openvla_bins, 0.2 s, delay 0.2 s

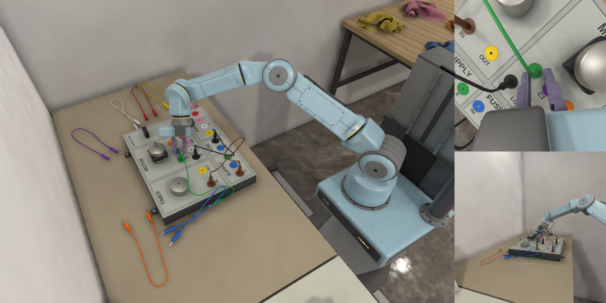R -154 -1 1134, 1 97 23, -100 0 2, 20. Base. Camera 918, -2 -67 -74

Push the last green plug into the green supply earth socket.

130 116 118 141 114 110 72 128 128 128
